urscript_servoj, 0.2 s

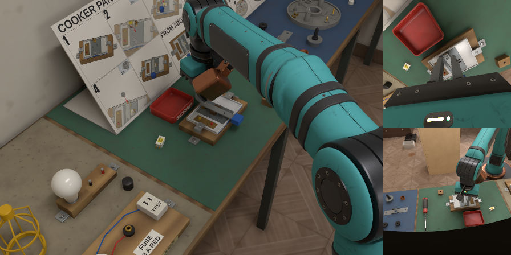R joints 57 19 84 0 76 164, 493 -658 70, 0 -1 -100, -65 -76 1, 19. Camera 335 143 788, 16 -68 -72, -97 -23 0
servoj([0.9886, 0.3376, 1.4730, -0.0038, 1.3235, 2.8605])
rq_move(211)

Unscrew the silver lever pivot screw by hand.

servoj([0.9876, 0.3380, 1.4782, -0.0037, 1.3193, 2.9141])
rq_move(218)
